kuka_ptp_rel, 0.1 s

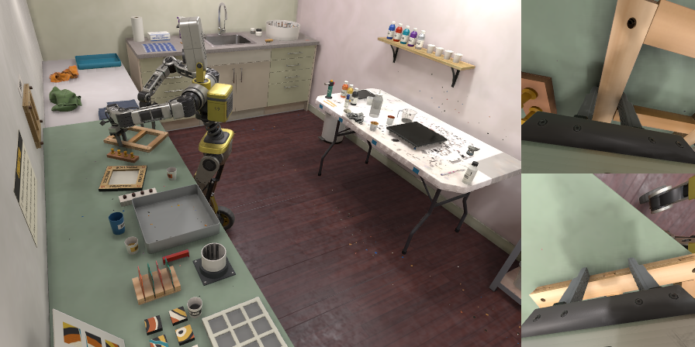R joints 98 17 -120 97 -85 63 -7, 419 -53 16, 0 -1 -100, -99 13 0, 70. L joints 82 33 -98 82 90 -83 43, 474 167 15, -13 2 -99, -11 -99 -1, 35. Torso joints 435. Base. Camera -581 1846 1097, 11 -82 -56, -98 -18 6

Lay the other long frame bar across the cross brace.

L: GRIP(0.0)
